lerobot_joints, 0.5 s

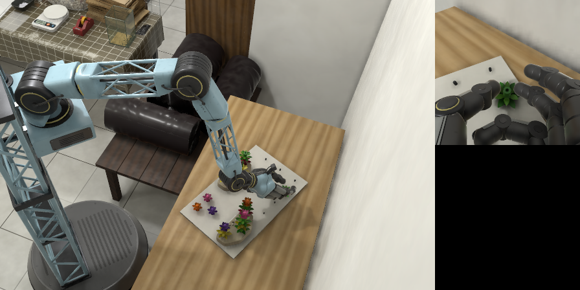R joints 31 73 -9 93 -34 -47 109, 800 -440 921, 82 -14 -55, -18 -98 -1, 19, tips 0 -23 176, 30 32 178, 0 20 178, -30 -25 119. Torso joints 757. Base. Camera 29 -1176 2470, 32 53 -79, 88 -47 4
{"j1.pos": 31.1, "j2.pos": 72.7, "j3.pos": -8.8, "j4.pos": 92.7, "j5.pos": -34.1, "j6.pos": -47.4, "j7.pos": 109.1, "grip.pos": 13, "thumb_x.pos": 0.0, "thumb_y.pos": -22.6, "thumb_z.pos": 175.9, "index_x.pos": 30.3, "index_y.pos": 32.5, "index_z.pos": 178.3, "middle_x.pos": 0.0, "middle_y.pos": 20.0, "middle_z.pos": 177.9, "ring_x.pos": -30.3, "ring_y.pos": -25.4, "ring_z.pos": 119.3, "t1.pos": 756.8, "forward.pos": 0.0, "left.pos": 0.0, "turn_left.pos": 0.0}

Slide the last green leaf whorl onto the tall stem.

{"j1.pos": 31.0, "j2.pos": 75.6, "j3.pos": -8.5, "j4.pos": 89.5, "j5.pos": -32.9, "j6.pos": -47.3, "j7.pos": 108.1, "grip.pos": 13, "thumb_x.pos": 0.0, "thumb_y.pos": -23.1, "thumb_z.pos": 176.0, "index_x.pos": 30.3, "index_y.pos": 32.6, "index_z.pos": 178.6, "middle_x.pos": 0.0, "middle_y.pos": 20.1, "middle_z.pos": 177.6, "ring_x.pos": -30.3, "ring_y.pos": -25.3, "ring_z.pos": 119.6, "t1.pos": 756.8, "forward.pos": 0.0, "left.pos": 0.0, "turn_left.pos": 0.0}
